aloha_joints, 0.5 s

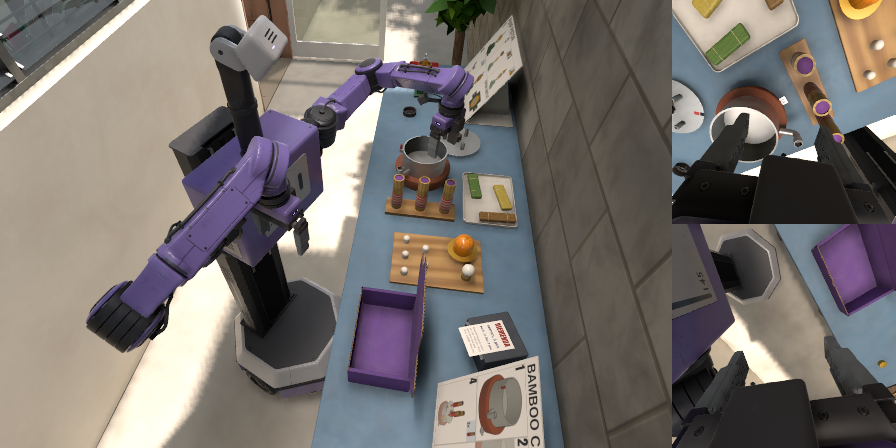R joints 137 55 97 127 12 -136 43, 260 -160 373, 0 0 -100, 100 0 0, 94. L joints 78 95 122 115 -27 -139 60, 377 447 236, -1 -1 -100, -26 -97 1, 82. Torso joints 727. Base. Camera 665 -524 1042, -38 52 -77, 84 55 -4
[1.365, 1.656, 2.130, 2.001, -0.468, -2.419, 1.039, 0.87, 2.385, 0.965, 1.700, 2.219, 0.213, -2.378, 0.753, 1.00, 0.727, 0.000, 0.000, 0.000]

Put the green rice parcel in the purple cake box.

[1.340, 1.540, 1.974, 1.690, -0.802, -2.166, 0.236, 0.80, 2.385, 0.965, 1.699, 2.219, 0.213, -2.379, 0.754, 1.00, 0.727, 0.000, 0.000, 0.000]
